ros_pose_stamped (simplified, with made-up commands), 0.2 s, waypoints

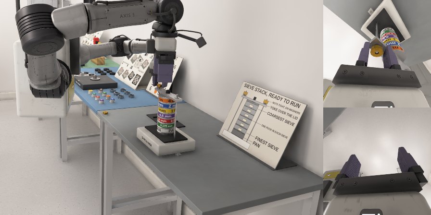R 386 -470 483, 0 0 -100, 0 -100 0, 94. L 473 254 271, 0 0 -100, 83 -56 0, 36. Base. Camera 245 -1536 721, 13 95 -30, 99 -12 5
right_pose: {position: {x: 0.3860, y: -0.4700, z: 0.4830}, orientation: {x: -1.000, y: 0.000, z: 0.000, w: 0.000}}
right_gripper: {position: 0.0940}
left_pose: {position: {x: 0.4725, y: 0.2542, z: 0.2713}, orientation: {x: -0.883, y: -0.469, z: 0.000, w: 0.000}}
left_gripper: {position: 0.0360}
base: {forward: 0.0000, left: 0.0000, turn_left: 0.000}

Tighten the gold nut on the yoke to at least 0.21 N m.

right_pose: {position: {x: 0.3859, y: -0.4702, z: 0.4831}, orientation: {x: -1.000, y: 0.000, z: 0.000, w: 0.000}}
left_pose: {position: {x: 0.4725, y: 0.2542, z: 0.2713}, orientation: {x: -0.853, y: -0.522, z: 0.000, w: 0.000}}
left_gripper: {position: 0.0150}
